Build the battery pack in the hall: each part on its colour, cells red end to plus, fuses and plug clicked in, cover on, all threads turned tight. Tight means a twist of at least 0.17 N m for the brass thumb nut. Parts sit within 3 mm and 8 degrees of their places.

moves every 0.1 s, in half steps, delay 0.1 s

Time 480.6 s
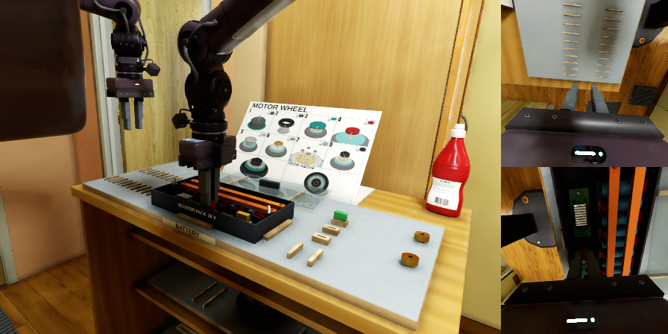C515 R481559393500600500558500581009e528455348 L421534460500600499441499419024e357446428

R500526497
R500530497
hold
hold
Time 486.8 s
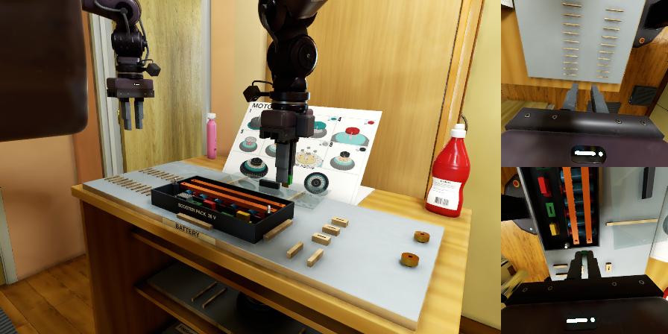C515 R514544388500600500558500581009e542447324 L421534460500600499441499419024e357446428

R398498492e478502544
R405504494e474506548
R428526495e478518544
R456548497501502501500e486530535
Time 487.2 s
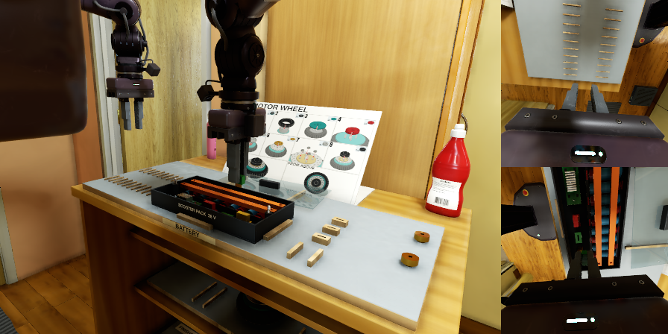C515 R492545387500600500558500581009e537448334 L421534460500600499441499419024e357446428

R483546496
R497530497
R502518496
R500514497
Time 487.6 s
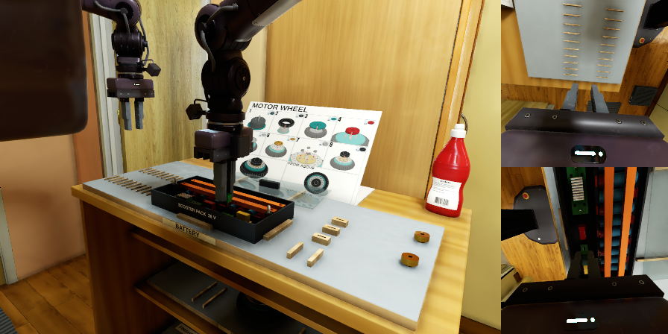C515 R489554387499600500559500581009e536453339 L421534460500600499441499419024e357446428

hold
R500502497
hold
hold
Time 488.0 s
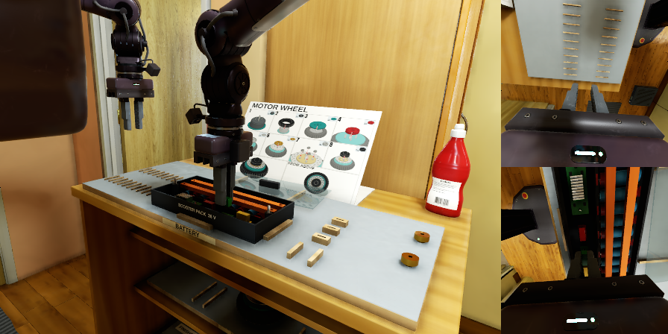C515 R489556387500600500559500581009e535454339 L421534460500600499441499419024e357446428

R502506496500498500500
R503512494
R502516496
R502516496
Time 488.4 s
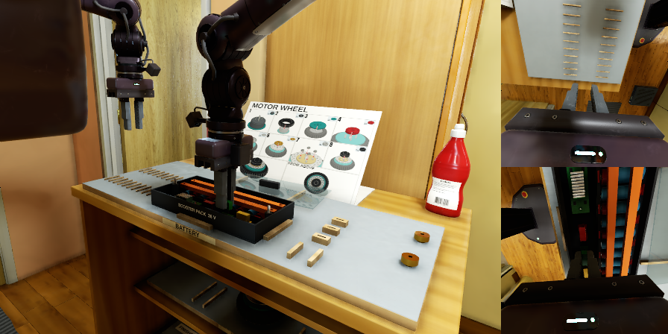C515 R489558387500600500558500581009e536455339 L421534460500600499441499419024e357446428

R500510497
hold
hold
hold
R500510497
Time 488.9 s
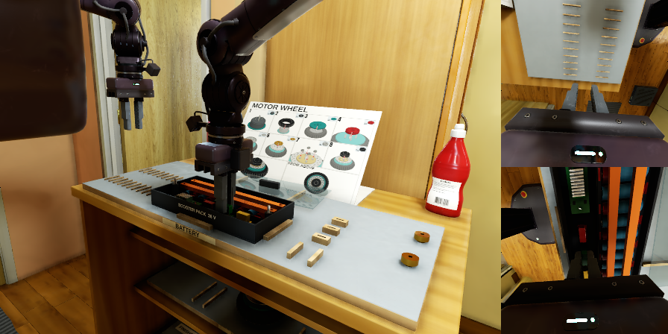C515 R489559387500600500558500581009e536456340 L421534460500600499441499419024e357446428

R500518497
R502524496
R502528496
R502524496
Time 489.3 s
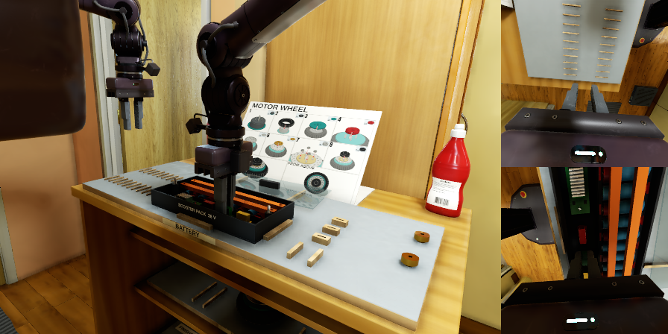C515 R489561387500600500558500581009e535457340 L421533460500600499441499419024e357446428

hold
hold
R502512496
R500502497500500500510
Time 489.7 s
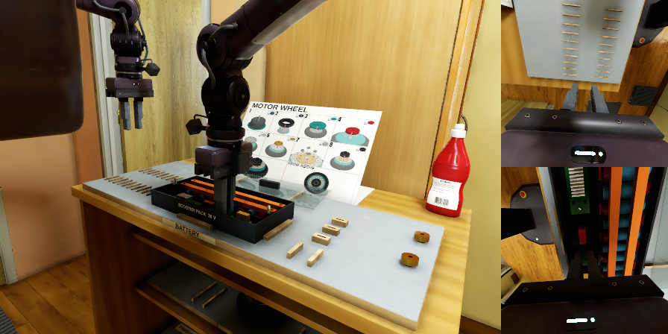C515 R489561387500600500558500581009e535458340 L421533460500600499441499419024e358446428

R500500497500500500507
hold
R500500497501500499500
hold
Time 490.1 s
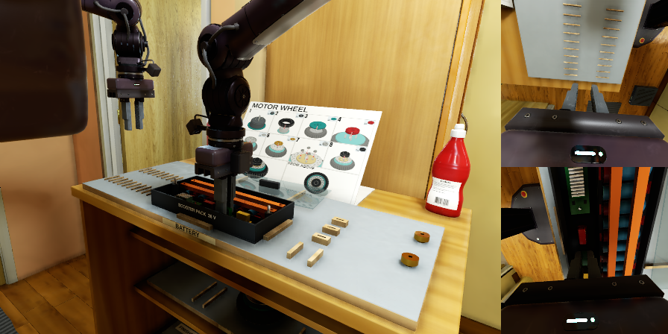C515 R489561387499600500558501581012e535458340 L421534460500600499441499419024e357446428

hold
R502496496
R502484496
R502474496e499478496
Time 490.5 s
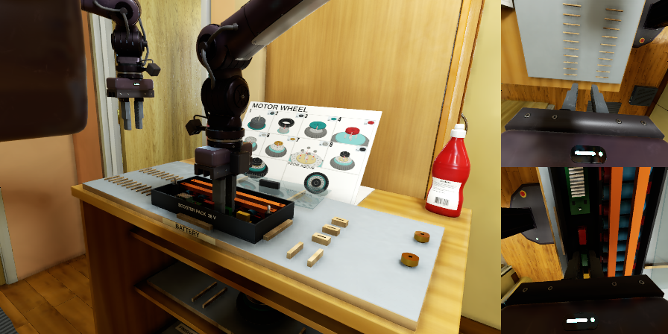C515 R489561387500600500558500581016e535458340 L421534460500600499441499419024e357446428

R502470496e500478494
R502472496
R502484496
hold
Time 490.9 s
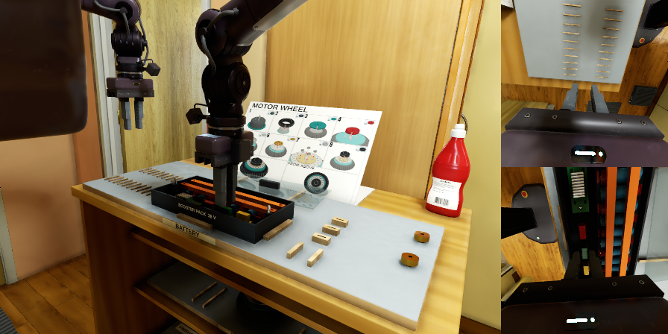C515 R489555387500600500558500581016e536453339 L421533460500600499441499419024e357446428

hold
R500498497500498500484
R500498497
hold
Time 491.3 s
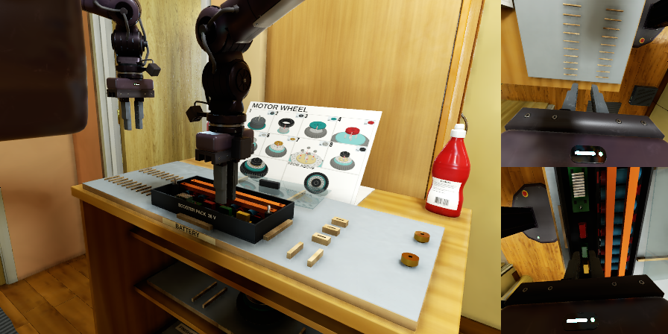C515 R489554387500600500558500582016e536453339 L421534460500600499441499419024e357446428

hold
hold
hold
R500502497
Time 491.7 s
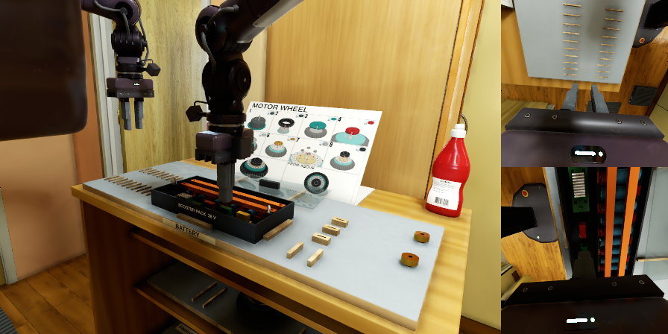C515 R489554387500600500557500582000e536453339 L421534460500600499441499419024e357446428

R500510497
R500516497
R500520497
R500522497
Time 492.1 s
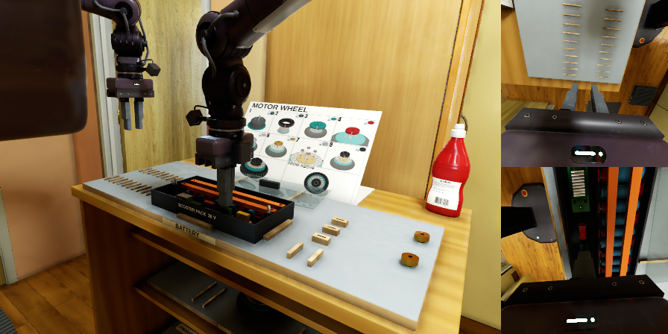C515 R489557387500600500558500582000e536454339 L421534460500600499441499419024e357446428

R500522497
R500528497
R502530496
hold
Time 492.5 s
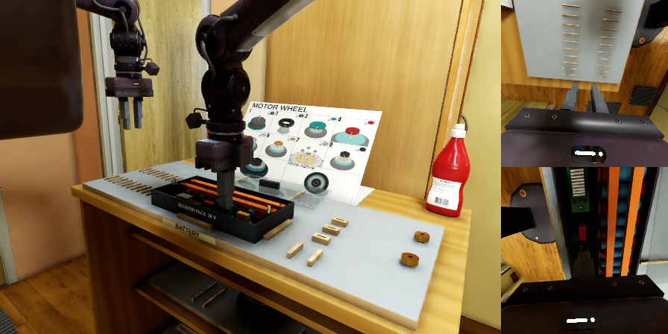C515 R489558387500600501558499582000e535455340 L421533459500600500441500419024e357446428

hold
hold
R502514496
R501494499
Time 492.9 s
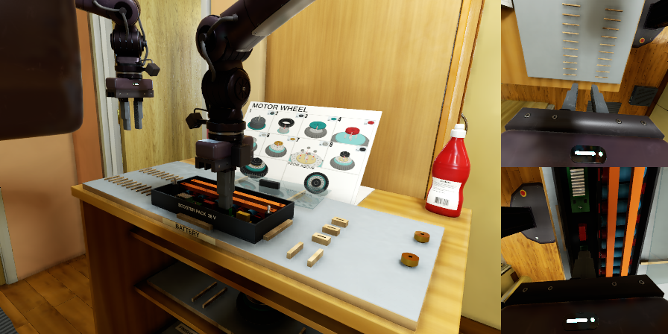C515 R489558387500600500558500582000e536456340 L421534460500600499441499419024e358446428

R505464506
R511436517501500501525e495458491
R523444544501496499500e487466506
R539470573501494499500e476488527
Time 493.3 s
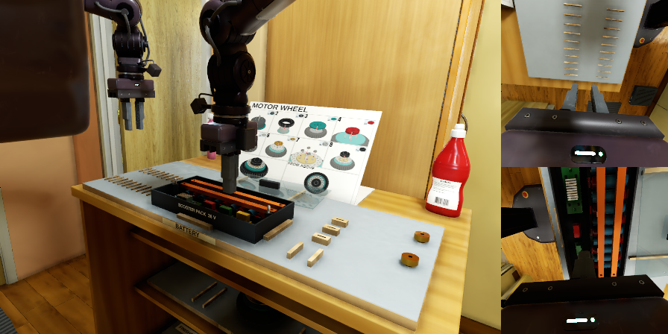C515 R492549391500600500557500582000e535451338 L421534460500600499441499419024e357447428

R547490590500494500500e467496538
R549498596500494500500
R548498594500494500500
R550498590500494500500
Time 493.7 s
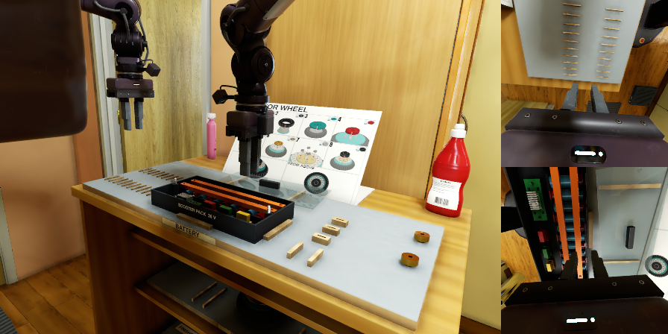C515 R502547411500600499553501585025e529449345 L421534460500600499441499419024e357447428

R548502589501494499500
R544510584501496499500
R530530557503496500500
R516544529
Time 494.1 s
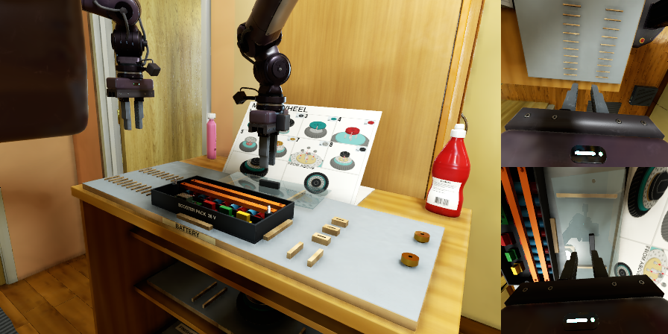C515 R511549430500600499550501587025e516455358 L421533460500600499441499419024e357447428

R507534507
R503510497
hold
hold
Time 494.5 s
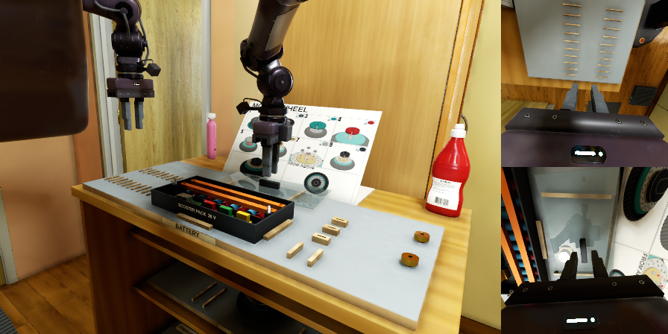C515 R513555433500600500549500587025e512460361 L421533460500600499441499419024e357446428

R499500496
hold
hold
R499500493
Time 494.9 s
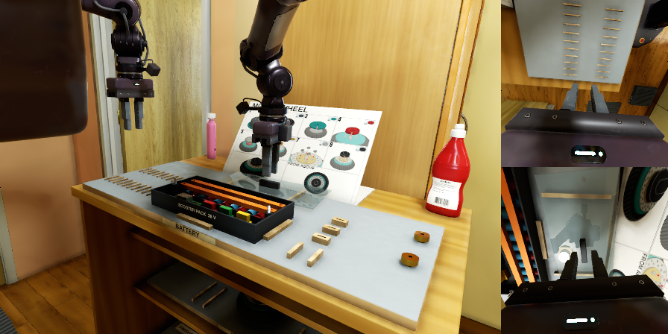C515 R513555433500600500549500587025e512460361 L421534460500600499441499419024e357447428

R499500493
hold
hold
R500514494
R502528493500502500500
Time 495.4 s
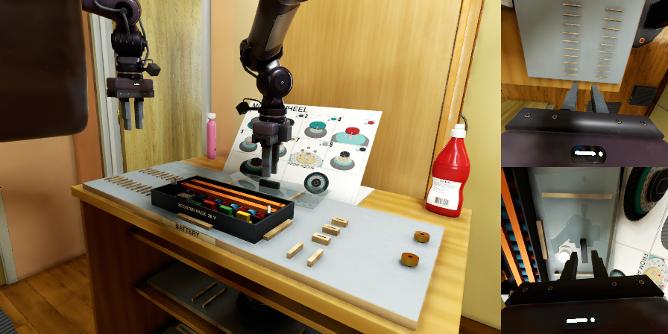C515 R513555433500600500549500587025e512460361 L421534460500600499441499419024e357447428

R502532493
R502526493
R500514494
hold
